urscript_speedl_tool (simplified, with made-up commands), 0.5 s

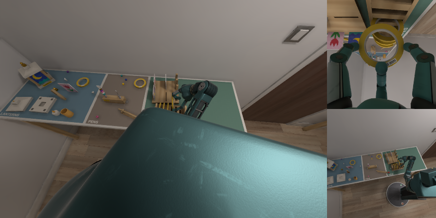R 48 565 376, -74 67 3, -36 -36 -86, 86, tips 0 -67 155, 57 33 155, 18 -11 99. Base. Head -72 61. Camera 740, 0 88 48, 100 0 0

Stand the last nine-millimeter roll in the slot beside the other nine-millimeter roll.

speedl(in_tool([0.042, 0.016, 0.016, -0.05, -0.24, 0.08]), a=5)
rq_move(132)
set_thumb([0.000, 0.000, 0.000])
set_index([0.000, 0.000, 0.000])
set_middle([0.000, 0.000, 0.000])
set_base([0.000, 0.000, 0.000])
set_head([0.00, 0.00])
